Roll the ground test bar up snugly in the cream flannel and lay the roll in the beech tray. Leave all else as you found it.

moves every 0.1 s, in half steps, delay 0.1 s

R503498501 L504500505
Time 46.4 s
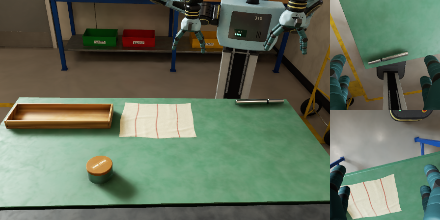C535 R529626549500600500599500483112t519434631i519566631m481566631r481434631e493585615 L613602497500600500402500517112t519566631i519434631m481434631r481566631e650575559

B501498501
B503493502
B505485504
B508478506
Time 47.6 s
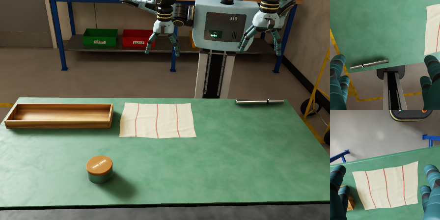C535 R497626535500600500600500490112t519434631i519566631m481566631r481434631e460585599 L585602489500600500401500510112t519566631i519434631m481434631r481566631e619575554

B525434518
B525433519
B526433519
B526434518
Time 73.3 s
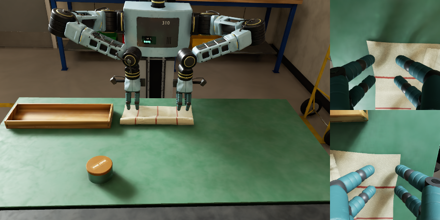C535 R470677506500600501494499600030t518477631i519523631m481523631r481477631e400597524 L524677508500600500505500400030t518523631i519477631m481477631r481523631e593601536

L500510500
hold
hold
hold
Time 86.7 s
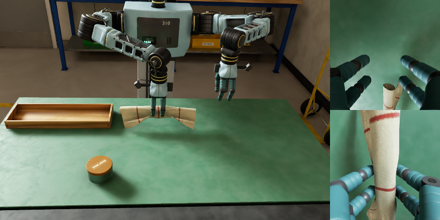C535 R498663480500600500496500600025t518479631i519520632m481520631r481479632e430596515 L561647487500600500505500400044t518530631i519470631m481470631r481531631e605596550

R405418532e408458528
R376458538e380480534
R361488544502498499500e371494542
R357504545e370506551
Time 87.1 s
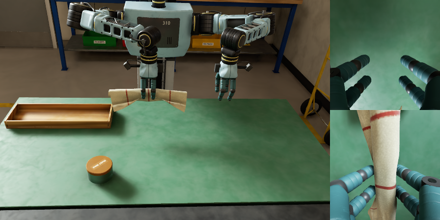C535 R485647483500600499496501600025t518479631i519520632m481520631r481479632e417588520 L561647487500600500505500400044t518530631i519470631m481470631r481531631e605596550

R358508547e373512561
R358510547e379520569
R357508545501498502500e385524580
R355510546e392532588
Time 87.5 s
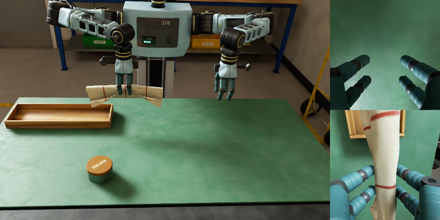C535 R462649490501600500495500600025t518479631i519520632m481520631r481479632e396590529 L561647487500600500505500400044t518530631i519470631m481470631r481531631e605596550

R357508545e399540596
R358508547e411546600 L499498503
R357508545501498502500e421552607
R357508545e430556614
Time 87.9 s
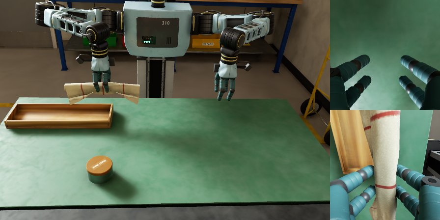C535 R438651497500600500495500600025t518479631i519520632m481520631r481479632e378596545 L561647487500600500505500400044t518530631i519470631m481470631r481531631e605596550

R359508545
R363508545
R371508542
R392506537501498502500
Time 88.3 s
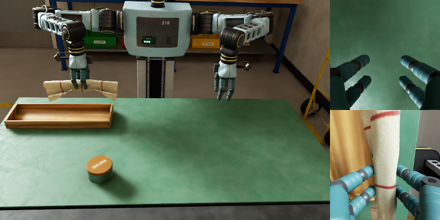C535 R415653504501600499494501600025t518479631i519520632m481520631r481479632e367606564 L560647487500600500505500400044t518530631i519470631m481470631r481531631e605596550

R419502528
R451500518
hold
hold
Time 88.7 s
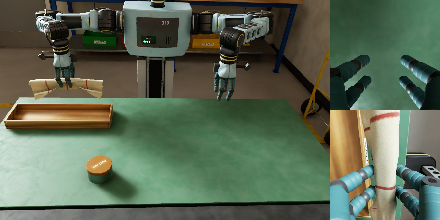C535 R400654509501600500493500600025t518479631i519520632m481520631r481479632e365613576 L560647487500600500505500400044t518530631i519470631m481470631r481531631e605596549

hold
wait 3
R503492503
R505492502
hold
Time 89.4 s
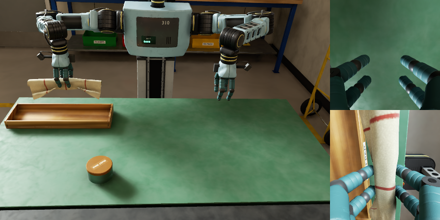C535 R399654509500600500493500600025t518479631i519520632m481520631r481479632e365613576 L560647487500600500505500400044t518530631i519470631m481470631r481531631e605596549

hold
hold
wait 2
R500514496
R498534488
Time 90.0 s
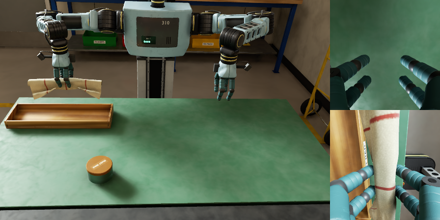C535 R399654509500600500493500600025t518479631i519520632m481520631r481479632e365613576 L560647487500600500505500400044t518530631i519470631m481470631r481531631e605596549

R495554474
R495558463
R498548449
R501532440
